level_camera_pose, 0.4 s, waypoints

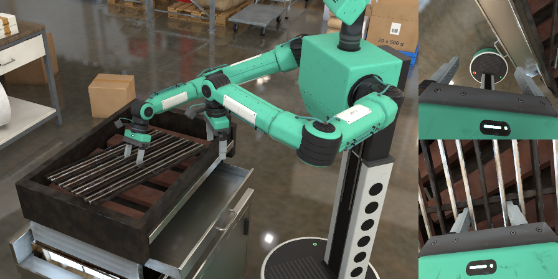R -295 1034 1509, -20 88 -43, -72 16 68, 65. L 26 809 1276, 1 100 0, -32 0 95, 110. Camera 2017, 0 52 85, 100 -1 0
R426759627480588457428516568065 L507702569501600500468500595110

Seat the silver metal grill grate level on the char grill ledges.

R430740633466589470436502577050 L508702569500600500468500595110
